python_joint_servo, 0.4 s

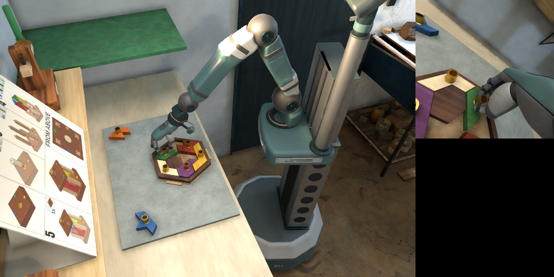R joints -14 18 122 4 5, 549 143 63, -2 5 -100, 98 17 -1, 15, tips 16 31 124, 24 61 126, 6 61 125. Torso joints 572. Base. Camera 377 1042 1058, 0 -69 -72, -100 1 -1
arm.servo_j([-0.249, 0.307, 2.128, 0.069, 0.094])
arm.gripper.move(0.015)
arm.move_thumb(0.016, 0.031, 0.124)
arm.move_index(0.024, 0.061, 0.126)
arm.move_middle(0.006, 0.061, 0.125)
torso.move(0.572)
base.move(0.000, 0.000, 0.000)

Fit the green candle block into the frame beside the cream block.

arm.servo_j([-0.252, 0.321, 2.130, 0.051, 0.101])
arm.gripper.move(0.001)
arm.move_index(0.024, 0.060, 0.126)
arm.move_middle(0.006, 0.061, 0.124)
